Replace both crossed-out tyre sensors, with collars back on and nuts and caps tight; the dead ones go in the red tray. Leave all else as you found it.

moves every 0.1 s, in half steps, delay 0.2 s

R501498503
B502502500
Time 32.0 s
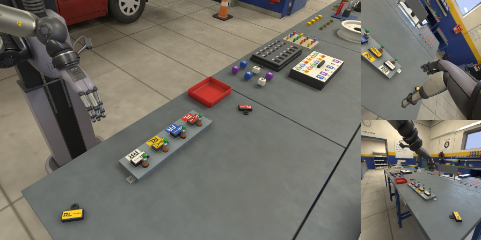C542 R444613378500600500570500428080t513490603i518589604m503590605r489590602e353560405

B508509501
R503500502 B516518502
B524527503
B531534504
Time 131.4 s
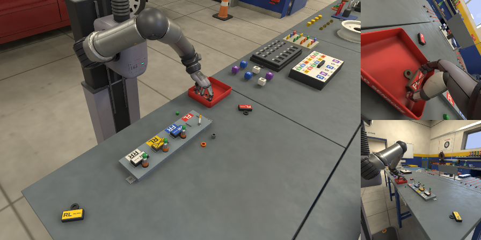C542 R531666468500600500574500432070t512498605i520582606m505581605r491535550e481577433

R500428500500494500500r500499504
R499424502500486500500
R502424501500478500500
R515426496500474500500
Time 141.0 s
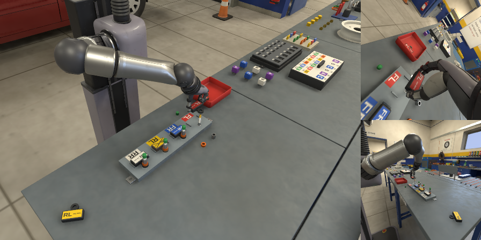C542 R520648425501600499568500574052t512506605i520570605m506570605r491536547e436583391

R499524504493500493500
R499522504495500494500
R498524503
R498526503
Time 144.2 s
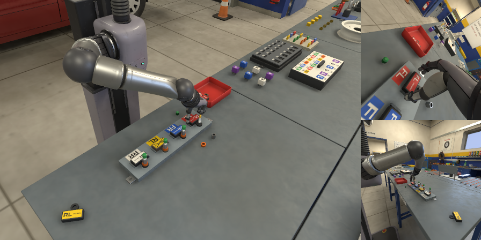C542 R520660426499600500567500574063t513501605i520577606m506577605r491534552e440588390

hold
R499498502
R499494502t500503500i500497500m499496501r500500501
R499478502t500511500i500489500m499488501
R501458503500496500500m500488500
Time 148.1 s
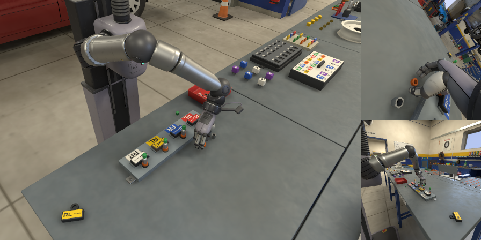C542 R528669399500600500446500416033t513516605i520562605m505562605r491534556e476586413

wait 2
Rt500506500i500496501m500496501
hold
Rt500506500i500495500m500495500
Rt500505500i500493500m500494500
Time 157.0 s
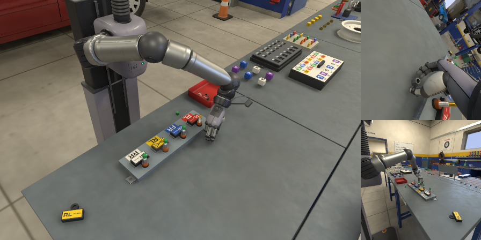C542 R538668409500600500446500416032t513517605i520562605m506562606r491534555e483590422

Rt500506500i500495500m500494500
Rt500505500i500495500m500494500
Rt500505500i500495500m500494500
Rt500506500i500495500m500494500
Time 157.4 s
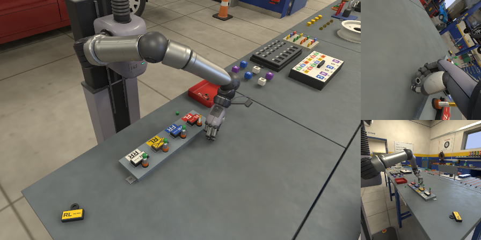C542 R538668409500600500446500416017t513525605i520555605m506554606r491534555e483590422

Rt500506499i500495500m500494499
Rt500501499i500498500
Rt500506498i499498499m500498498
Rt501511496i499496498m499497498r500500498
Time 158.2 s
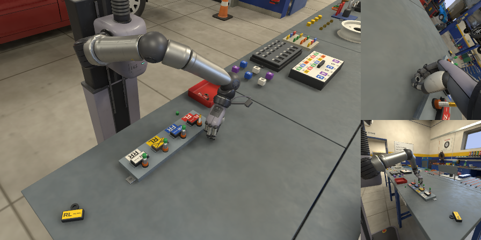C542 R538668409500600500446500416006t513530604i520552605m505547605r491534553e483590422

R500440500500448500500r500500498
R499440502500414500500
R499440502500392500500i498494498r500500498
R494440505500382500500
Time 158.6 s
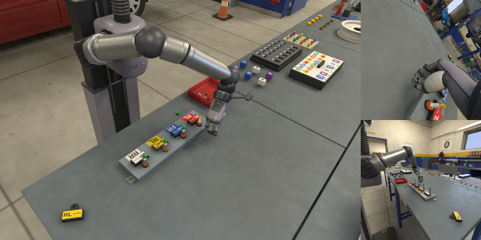C542 R538659409500600500469500405006t512530604i521551606m505547605r491534551e478581420

R489438512500378500500
R477442523500378500500r500501498
R462452537500376500500
R448470547500378500500
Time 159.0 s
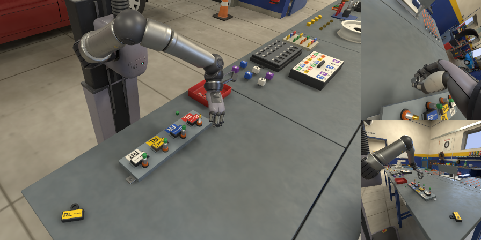C542 R536649410500600500540500408006t512530605i520551606m505547605r491534549e462570412

R442490553500378500500
R450508548500390500500r500501499
R463520536500412500500
R481522521500442500500
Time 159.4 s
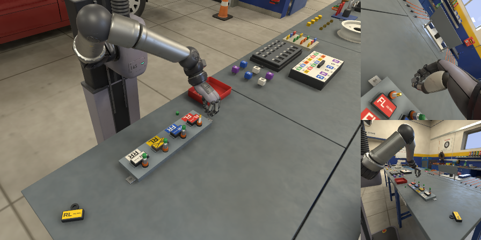C542 R527646418500600500591500458006t512530605i520551606m505547605r491535548e443569402

hold
hold
R501500503502498501500
hold
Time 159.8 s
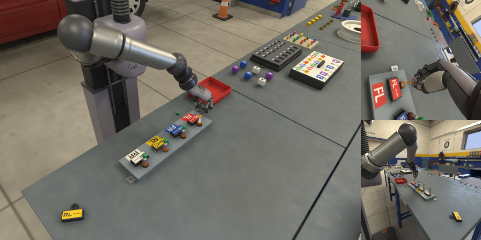C542 R525648420500600500598500483006t512530605i520551606m505547605r491536547e439572398

hold
hold
R498506499
R497512498
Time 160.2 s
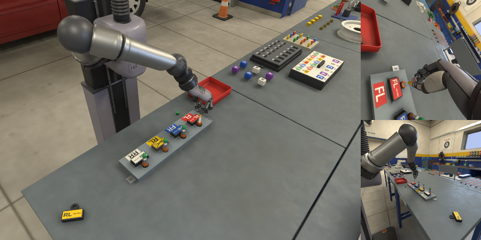C542 R525648421500600500599500483006t512530605i520551606m505547605r491536547e439572398

R498516499
R499516502
hold
hold
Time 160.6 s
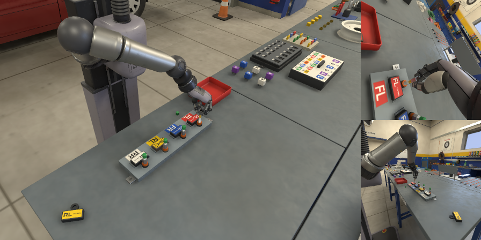C542 R524650420500600500599500483006t512530605i520551606m505547605r491536547e439573397

hold
hold
R502512501
R502524501
R500532500t500508497m500498499
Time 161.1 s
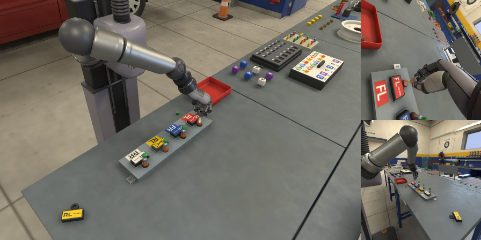C542 R524652420500600500599500483006t512530605i520551606m505547605r491536547e440574397

R499532502
R499526502
R501520503
R501510503498504499500
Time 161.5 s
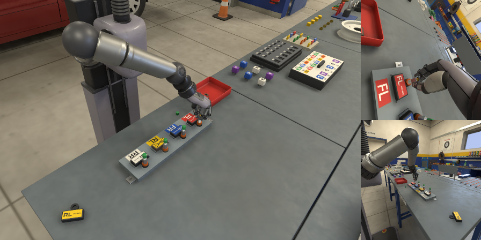C542 R524657420500600500599501483006t512530604i520551606m505547605r491536547e442576396

R501504503498514499500
R501500503500550500500
R501500503500588500500
R501500503500616500500
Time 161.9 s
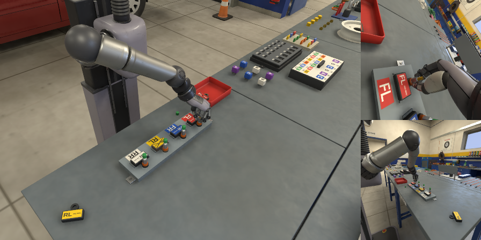C542 R524659420500600500596500473006t511530604i520551605m505548605r491536547e444577396

R501500503498626499500
R501500503498628499500
R501500503497628501500
R499500504499628502500t503508498
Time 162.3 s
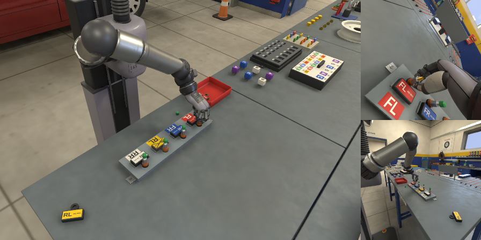C542 R524659420500600501562500422006t511530604i520551605m505548605r491536547e457575404

R501500506500628500500
R501500506500628500500
R501500506498628499500
R501500506499628502500
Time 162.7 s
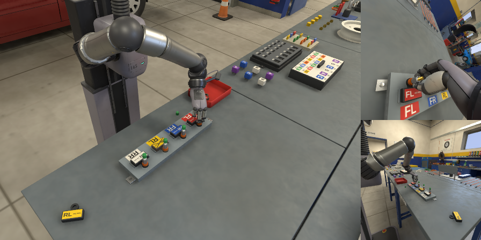C542 R524659421500600500479500402006t511530604i520551605m505548605r491536547e471578413

R502500504499626502500
R503500502500626500500
R504500501500626500500
R503500499500628500500
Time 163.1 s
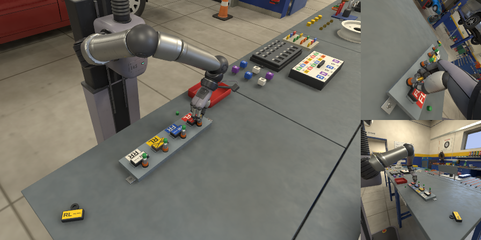C542 R525659421500600500422500437006t511530604i520551605m505548605r491536547e479587417

R503500499500628500500
R501500498498628499500
R501500498498628499500
R501500498500628500500e461512447
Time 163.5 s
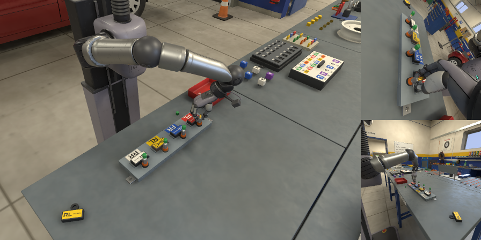C542 R525659421500600500402500519006t511530604i520551605m505548605r491536547e479593414

R501500498500628500500e443524427
R501500498500628500500e423540411
R499500497500628500500
R499500497500628500500e404508427
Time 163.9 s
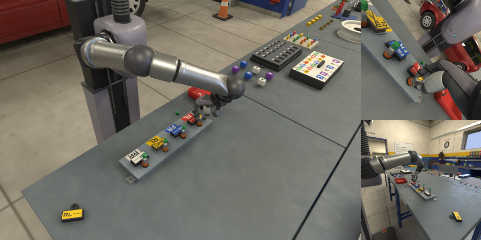C542 R525659421500600500435501576006t512530604i520551605m505548605r491536547e470597403

R498500499500628500500e399496438
R497500501500628500500
R497498501501628498500e403470465
R497500501501628498500
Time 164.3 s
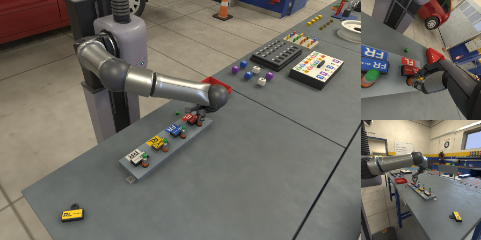C542 R525659420499600499508501600006t512530604i520551605m505548605r491536547e453597391

R497500501501620498500
R497498501501584498500
R499498502
hold
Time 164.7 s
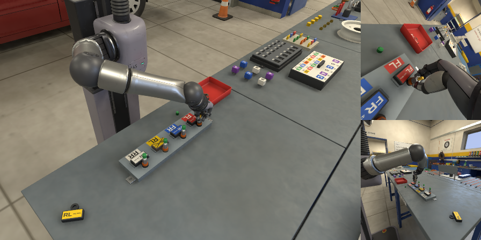C542 R525659420500600499577500564006t512530604i520551605m505548605r491536547e442587391

R501500503500504500500
hold
R501500503500500500500t503508498i499494498m500498500
Rt503506499i499495499m500499500
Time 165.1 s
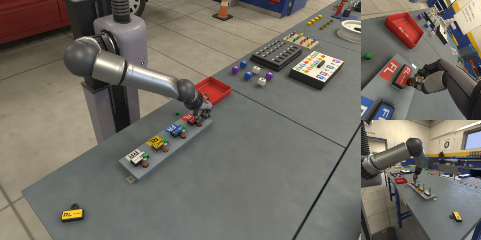C542 R525659420500600500581500559006t512530604i520551605m505548605r491536547e441585391

R502500501500498500500t501502500i500498500
R501500503500496500500t500499500i500501500m500501500
R501500503500488500500t500498500i500502500m500502500
R499500502500476500500t500497499i500504499m500504499
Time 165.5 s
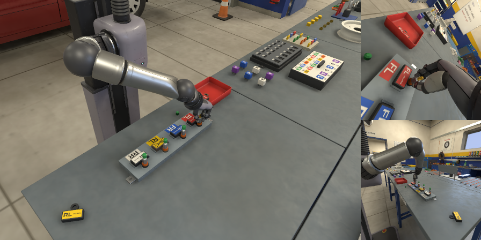C542 R525659420500600500580500560008t512529605i520552606m505548606r491536547e441585391

R501500503499444502500t500496500i500505500m500505500
R502498501499410502500t500493500i500506500m500508500r500499504
R502498504500386500500t501494500i500503500r500498505
R502498504501376498500t501496500r500498506
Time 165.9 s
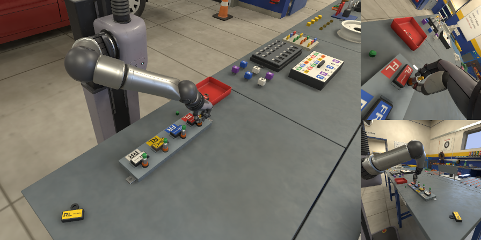C542 R524659420499600500566501575015t512526604i520556605m505552605r491536547e444593389

R501498506501372498500r500499504
R498498506502372501500r500500503
R498498506502372501500r500500502
R499498504500372500500
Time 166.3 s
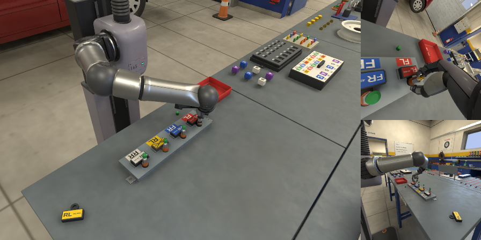C542 R525659420500600500488500599024t512521605i520558605m505557605r492534554e459601393

R499498504500372500500
R498498503499374502500
R498498503499374502500e557482561
R501498503498374499500e543454561
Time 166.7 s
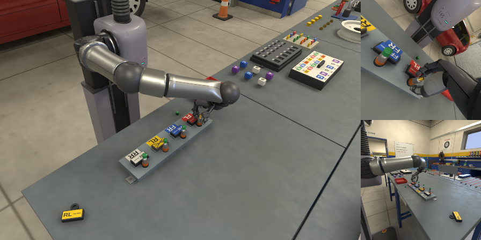C542 R525659421500600501428500570024t512521605i520558605m505558605r492534555e473603403

R501498503498372499500e531434560
R499496502500372500500e517428553
R497496501499374502500
R497498501499374502500
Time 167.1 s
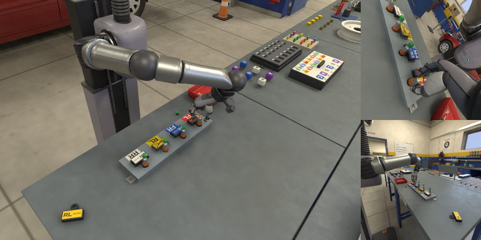C542 R525659421501600500400501490024t512521605i520558605m505558605r492534555e479594414

R497498501500374500500
R499498502502374501500
R499498502500374500500
R499498502500374500500
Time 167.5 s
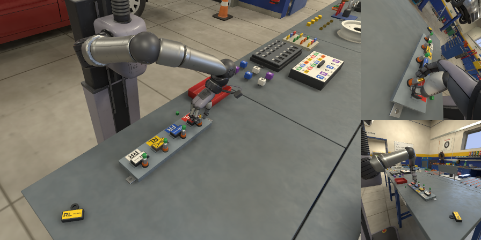C542 R525659421500600500428500431024t512521605i520558605m505558605r492534555e476585415

R499498502500374500500
R499498502500374500500
R499498502500372500500
R501498503500372500500
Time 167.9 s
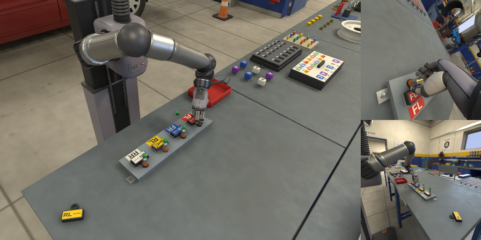C542 R525659420500600500506500400024t512521605i520558605m505558605r492534555e467579409

R498498503500374500500
R498500503500374500500
R499498502500374500500
R501498503500380500500
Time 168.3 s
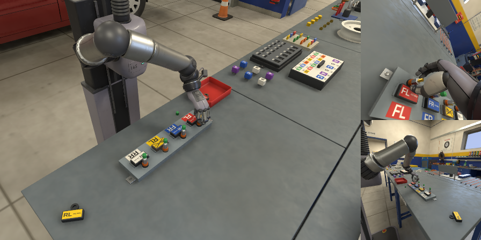C542 R525659421500600500567500426024t512521605i520558605m505558605r492534555e452577400

R501498503499416497500
R502496501499456497500
hold
hold
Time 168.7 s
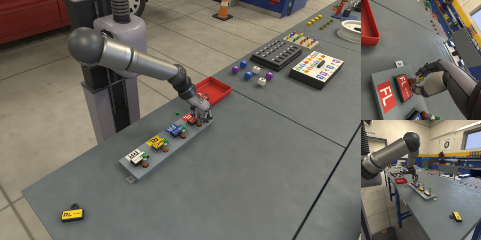C542 R524659420500600500598500482024t512521605i520558605m505558605r492534555e442578395

R501500503
Rt500505500i500496500m500496500
R501500503500502500500i500495500m500495500
Rt500505500i500495500m500495500
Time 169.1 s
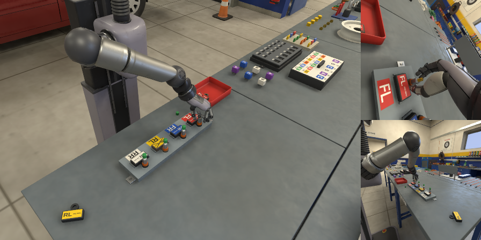C542 R525659421500600500599500483020t512523605i520556605m505556605r492534555e442578395

R501500503499504502500t500505500i500495500m500495500
Rt500504500i500495500m500495500
R501498503500504500500t500505500i500495500m500495500
R502498501500506500500t500500499i500499500m500495500
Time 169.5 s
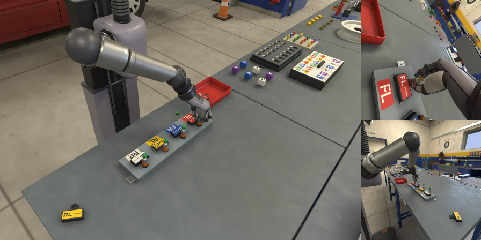C542 R525659421500600500598500481010t512527605i520551606m505550606r492534555e443578395

R500498500500508500500t500503499i500498499m500499499
R499500502500516500500t501508497i499496498m500498498r500500499
R501500503500548500500t501512497i499494498m500497498r500500497
R501500503500586500500t501509498i499496499m500497499
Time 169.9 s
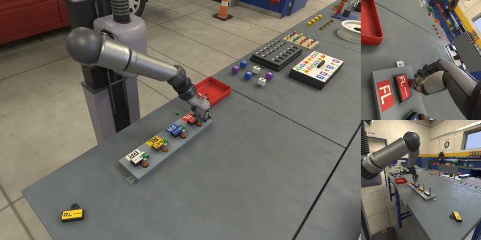C542 R525659420500600500597500477009t512528604i520550605m505548605r492534555e443578395

R501500503500614500500i499495499
R502498504498626499500m500497498r500500498
R502498501497628501500t503510497i499494498m500496498r500500498e591502555
R502500501497628501500t503511497r500500498
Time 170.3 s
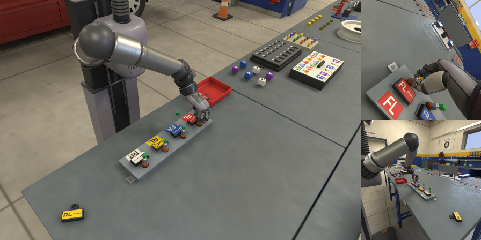C542 R525659421500600501560501420007t511529604i520549606m505548605r492534552e454576402

R501500503500628500500t503511496r500500498
R501500503498628499500i498494498r500501498
R499500502498626499500m500496498r500501498
R499500502499626502500
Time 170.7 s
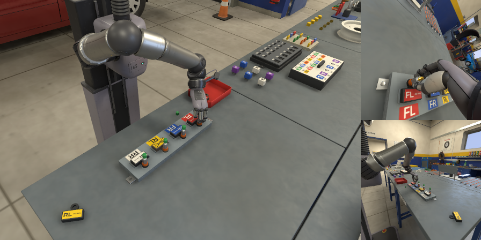C542 R525659421500600500486500401007t512529604i520550606m505548605r492534549e468579410

R499498502500626500500
R501498503500626500500r500501499
R501498503500626500500
R499500502500626500500
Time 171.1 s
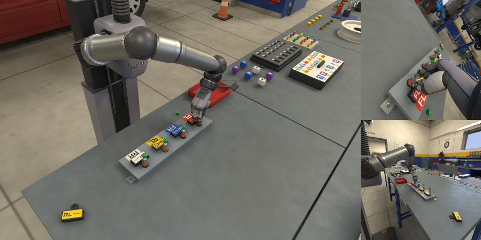C542 R525659421500600500428500431007t512529604i520550606m505548605r492535548e477586415

R499500502500626500500
R500500500499626502500
R500500500499628502500
R500498500500628500500t503509498m500497499r500501499
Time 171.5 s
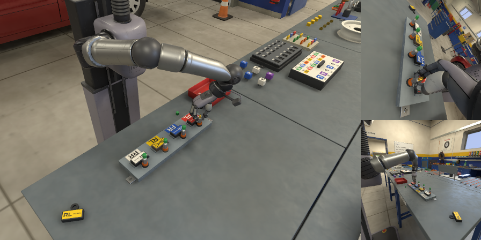C542 R525659421500600500400500501007t512529604i520550606m505548605r492536547e479593414

R499498502498626499500t503508498i499494498
R499500502500626500500t504509498e440514432
R499500502500626500500t504511497i499493498m500496499e424526419
R499500502500628500500i499493497e410530416
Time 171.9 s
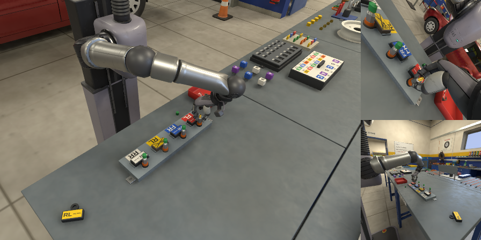C542 R525659421500600500436500577007t513529604i520550606m505548605r491537547e473596406

R499498502500628500500t503511496e403516426
R499498502500628500500m499497498
R499498502500628500500
R498498503500628500500
